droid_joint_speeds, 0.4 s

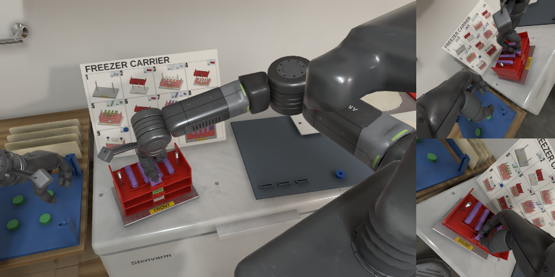R joints 91 1 -101 77 68 -81 85, 495 65 119, -22 -6 -97, 97 -11 -21, 0, tips 15 40 124, 24 52 126, 7 54 126, -10 43 56, -22 42 51. L joints 100 62 -102 93 107 -51 -21, 514 283 193, 0 0 -100, -68 73 0, 31, tips 15 -24 124, 23 -70 125, 6 -70 125, -10 -40 66, -21 -39 60. Torso joints 354. Base. Camera -43 246 782, 61 -39 -69, -54 -84 0

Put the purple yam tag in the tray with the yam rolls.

[0.01, 0.00, 0.01, 0.01, -0.02, -0.01, 0.01, 1.00, 0.000, 0.000, 0.000, 0.000, 0.000, 0.000, 0.000, 0.000, 0.000, 0.000, 0.000, 0.000, 0.000, 0.000, 0.000, 0.00, 0.00, 0.00, -0.01, 0.01, -0.01, -0.01, 0.67, 0.000, 0.000, 0.000, 0.000, 0.000, 0.000, 0.000, 0.000, 0.000, 0.000, 0.000, 0.000, 0.000, 0.000, 0.000, -0.002, 0.000, 0.000, 0.000]
